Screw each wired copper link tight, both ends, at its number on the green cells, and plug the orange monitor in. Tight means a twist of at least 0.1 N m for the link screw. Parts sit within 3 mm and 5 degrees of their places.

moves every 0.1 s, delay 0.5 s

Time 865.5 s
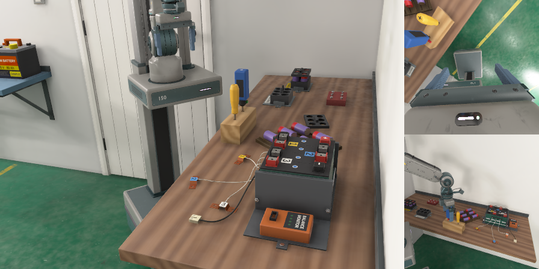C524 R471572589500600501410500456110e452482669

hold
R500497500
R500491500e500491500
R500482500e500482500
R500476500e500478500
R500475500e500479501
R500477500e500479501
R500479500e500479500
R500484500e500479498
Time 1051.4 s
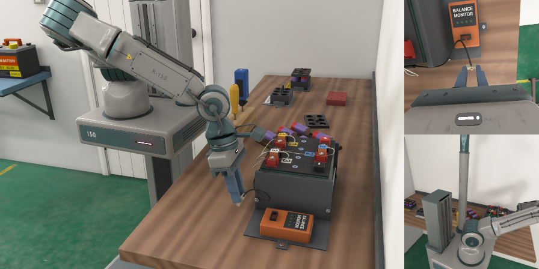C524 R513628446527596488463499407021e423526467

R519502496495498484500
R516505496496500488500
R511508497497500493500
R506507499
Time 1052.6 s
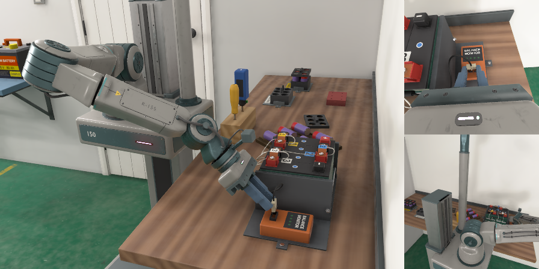C524 R530631442567570475465500406021e412549460

R500502499e503498500
R501503498500501500500
R501504498
R500504498
R500505499
R500505500501500500500
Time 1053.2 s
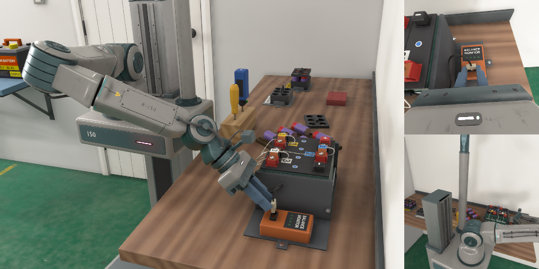C524 R529632442566571475465500406021e412549460

R500505500
R500506500
R500507500
R501508500
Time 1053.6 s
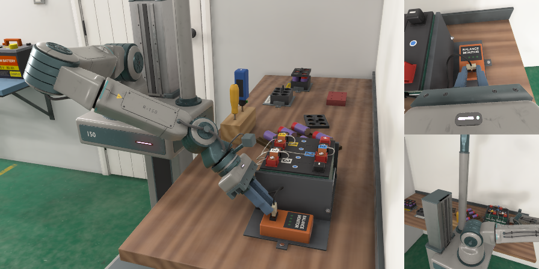C524 R530633441566571475464500407021e413550460

R501508500
R501508500
R501510500500500501500
R501511499
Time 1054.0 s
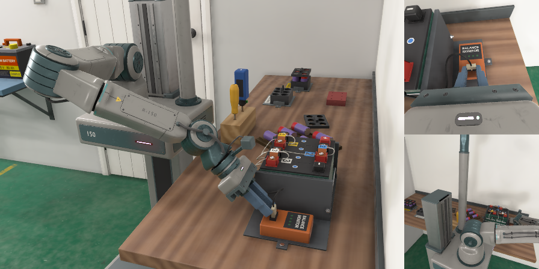C524 R529635441567570475464501407021e413551460

R501511500
hold
hold
R501509500
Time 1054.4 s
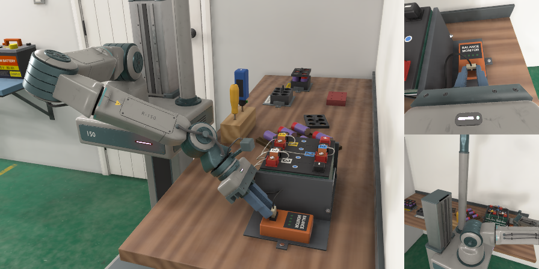C524 R529636441567570475464501407021e412554459

R501506500
R501504500
R500502500
R500500500
R500499500
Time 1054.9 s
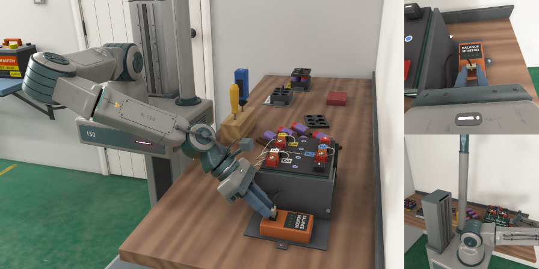C524 R529636441568569474464500407021e411555459

R500498500
hold
hold
R500498500500500499514
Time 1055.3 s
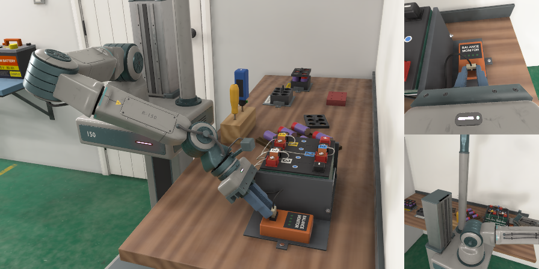C524 R529636441566570475464500407021e412553459

hold
hold
hold
hold
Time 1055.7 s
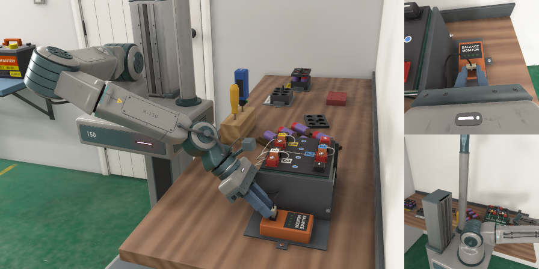C524 R529636441566571475464500407021e413552459

hold
hold
hold
R497498501
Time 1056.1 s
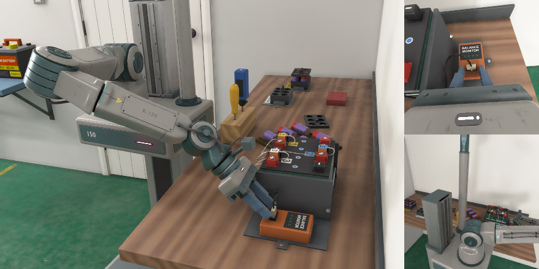C524 R529635441566571475464501407035e413552460

R494494503
R489487505
R484481506
R482473507
R484464506
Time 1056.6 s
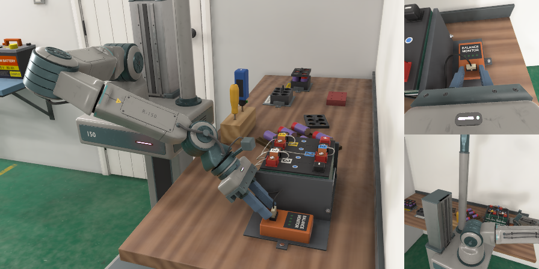C524 R529635441566571475464501407035e412552460

R487462505e494452519
R490467504e498456519
R493475503e499468515
R496484502
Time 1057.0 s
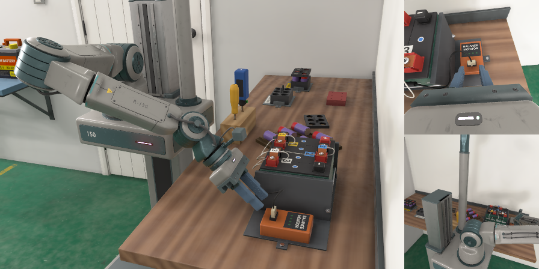C524 R524629443566570475464501407035e408547462

R498492501
R499497500
hold
hold
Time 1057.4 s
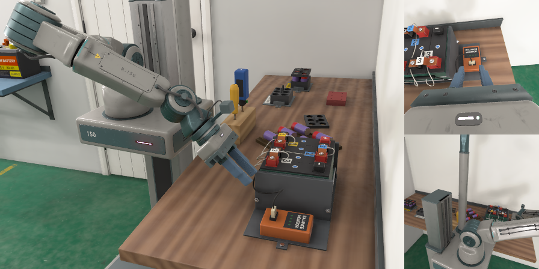C524 R518614445566570475464500407035e404529469

hold
hold
hold
hold
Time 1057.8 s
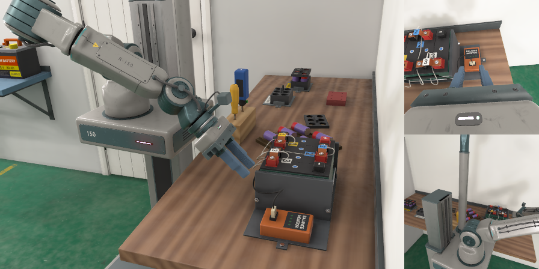C524 R518610446566570475464501407035e404523472

hold
hold
hold
hold
